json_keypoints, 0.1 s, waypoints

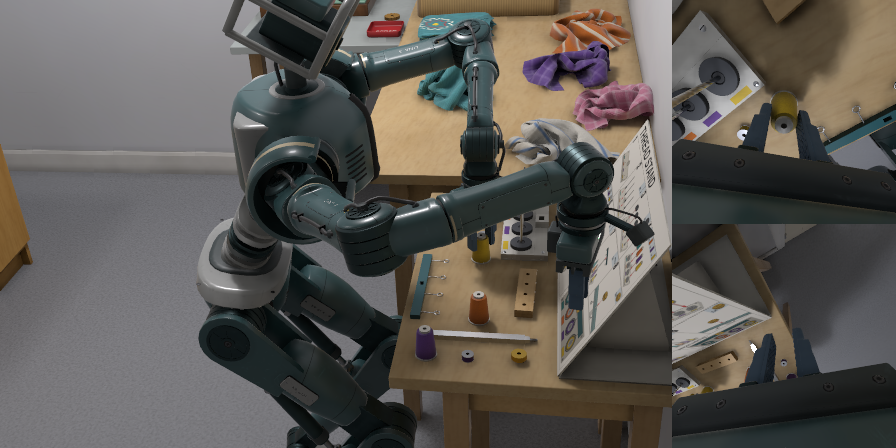R 478 -419 203, 1 0 -100, -33 -94 -1, 22. L 355 -13 43, 0 0 -100, -84 -54 0, 31. Base. Camera 290 -1539 1021, -12 85 -52, 99 8 -9
{"right": {"points": [477.0, -419.4, 323.4, 484.7, -399.2, 203.5, 470.9, -438.7, 203.2]}, "left": {"points": [355.1, -13.1, 163.4, 333.7, -26.7, 43.4, 376.4, 0.5, 43.4]}, "base": [0.0, 0.0, 0.000]}

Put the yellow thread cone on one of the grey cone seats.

{"right": {"points": [477.2, -418.9, 323.3, 484.9, -398.7, 203.5, 471.1, -438.2, 203.2]}, "left": {"points": [355.3, -13.1, 178.4, 337.0, -24.4, 58.4, 373.1, -1.9, 58.3]}, "base": [-0.5, -0.3, 0.000]}
